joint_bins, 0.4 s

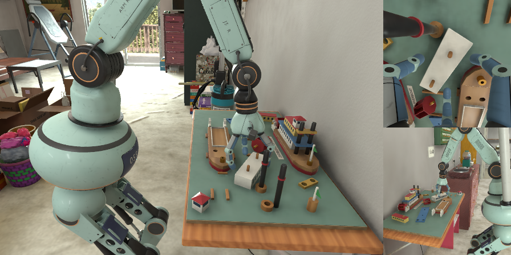R joints 7 24 120 -5 19 -155, 422 -64 64, 12 -6 -99, -89 44 -14, 93, tips 0 -54 146, 47 27 146, -47 27 146. Torso joints 232. Base. Camera 316 -703 451, -9 90 -42, 99 11 1

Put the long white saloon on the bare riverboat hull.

129 139 126 126 118 129 167 128 128 128 128 128 128 128 128 128 128 128 128 128
